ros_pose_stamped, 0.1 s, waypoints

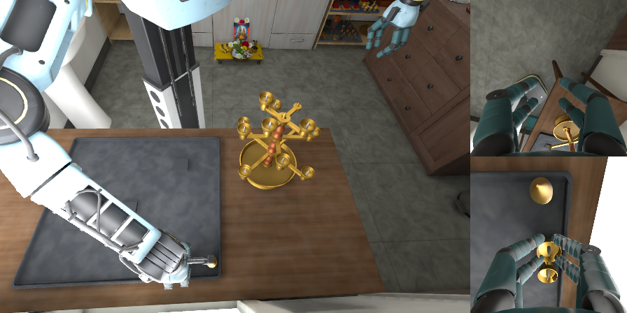R 407 -475 44, 0 0 -100, 65 -76 0, 9, tips 19 -13 130, 19 12 131, -19 17 130, -19 -15 131. L 502 378 299, 0 0 -100, 88 -47 0, 32, tips 19 24 131, 19 -24 131, -19 -24 131, -19 24 131. Base. Camera 527 -448 686, -29 44 -85, 79 61 5
right_pose: {position: {x: 0.4068, y: -0.4754, z: 0.0435}, orientation: {x: -0.938, y: -0.347, z: 0.000, w: 0.001}}
right_gripper: {position: 0.0092}
right_thumb: {thumb_x: 0.0189, thumb_y: -0.0133, thumb_z: 0.1300}
right_index: {index_x: 0.0186, index_y: 0.0121, index_z: 0.1306}
right_middle: {middle_x: -0.0186, middle_y: 0.0168, middle_z: 0.1304}
right_ring: {ring_x: -0.0186, ring_y: -0.0150, ring_z: 0.1307}
left_pose: {position: {x: 0.5024, y: 0.3785, z: 0.2992}, orientation: {x: 0.857, y: 0.516, z: 0.000, w: 0.002}}
left_gripper: {position: 0.0320}
left_thumb: {thumb_x: 0.0188, thumb_y: 0.0242, thumb_z: 0.1313}
left_index: {index_x: 0.0186, index_y: -0.0240, index_z: 0.1307}
left_middle: {middle_x: -0.0186, middle_y: -0.0245, middle_z: 0.1308}
left_ring: {ring_x: -0.0186, ring_y: 0.0242, ring_z: 0.1310}
base: {forward: 0.0000, left: 0.0000, turn_left: 0.000}

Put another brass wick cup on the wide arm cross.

right_pose: {position: {x: 0.4390, y: -0.4062, z: 0.1282}, orientation: {x: -0.923, y: -0.385, z: -0.001, w: 0.001}}
right_gripper: {position: 0.0000}
right_thumb: {thumb_x: 0.0180, thumb_y: -0.0070, thumb_z: 0.1274}
right_index: {index_x: 0.0186, index_y: -0.0004, index_z: 0.1256}
right_middle: {middle_x: -0.0186, middle_y: 0.0055, middle_z: 0.1264}
right_ring: {ring_x: -0.0186, ring_y: -0.0029, ring_z: 0.1256}
left_pose: {position: {x: 0.5021, y: 0.3791, z: 0.2992}, orientation: {x: 0.857, y: 0.516, z: 0.000, w: 0.002}}
left_gripper: {position: 0.0321}
left_index: {index_x: 0.0186, index_y: -0.0249, index_z: 0.1306}
left_middle: {middle_x: -0.0186, middle_y: -0.0244, middle_z: 0.1307}
left_ring: {ring_x: -0.0186, ring_y: 0.0247, ring_z: 0.1309}
base: {forward: -0.0001, left: -0.0001, turn_left: 0.000}
